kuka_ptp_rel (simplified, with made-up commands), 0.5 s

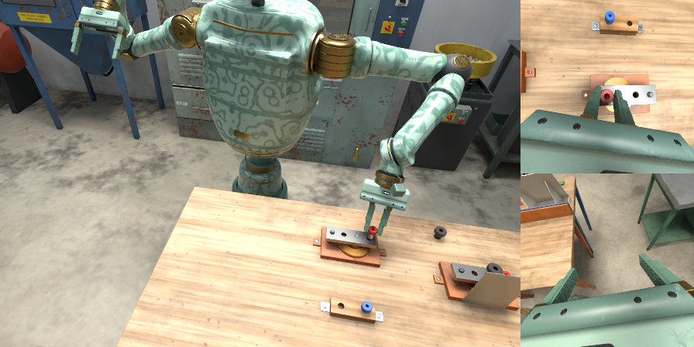R joints -1 64 59 143 -129 124 -26, 321 -373 408, 71 19 -68, 33 -94 8, 110. L joints 96 115 -124 130 -143 49 22, 289 482 99, 47 4 -88, 8 -100 -1, 23. Torso joints 408. Base. Camera 912 454 750, -68 -34 -65, -46 89 2

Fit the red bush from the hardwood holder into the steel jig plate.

R: PTP_REL {A1 0.05, A2 0.07, A3 -0.14, A4 -0.01, A5 0.00, A6 -0.09, A7 0.10}
L: PTP_REL {A1 0.29, A2 0.22, A3 -1.12, A4 -0.44, A5 -0.04, A6 -1.69, A7 0.50}
L: GRIP(1.3)
